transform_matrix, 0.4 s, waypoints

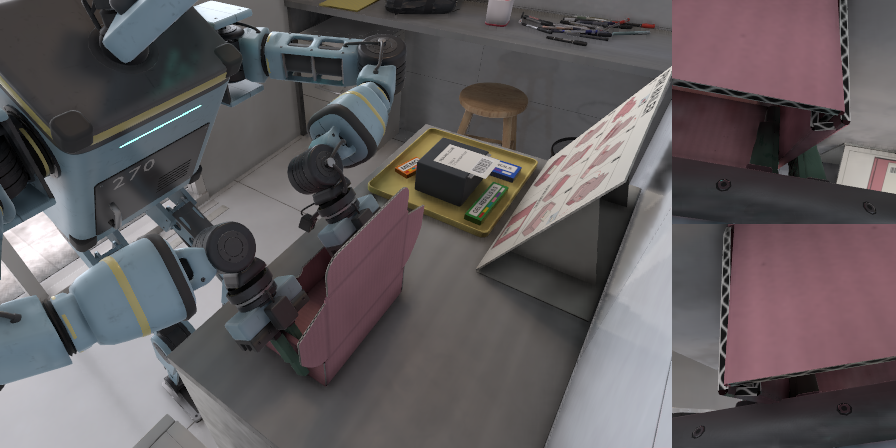R 584 -126 781, 61 -1 -79, 0 100 -2, 9. L 587 84 794, 63 1 -77, 1 100 2, 9. Base. Camera 851 -364 1372, -47 58 -67, 80 60 -4
right matrix: -0.792 -0.001 0.610 0.584 -0.013 1.000 -0.015 -0.126 -0.610 -0.020 -0.792 0.781; gripper: 0.009
left matrix: -0.774 0.010 0.633 0.587 0.023 1.000 0.012 0.084 -0.633 0.024 -0.774 0.794; gripper: 0.009
base: 0.000 0.000 0.000

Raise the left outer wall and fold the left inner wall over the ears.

right matrix: -0.771 0.006 0.637 0.585 -0.023 0.999 -0.037 -0.127 -0.636 -0.044 -0.770 0.774; gripper: 0.000
left matrix: -0.774 0.010 0.634 0.588 0.032 0.999 0.024 0.087 -0.633 0.039 -0.773 0.772; gripper: 0.008
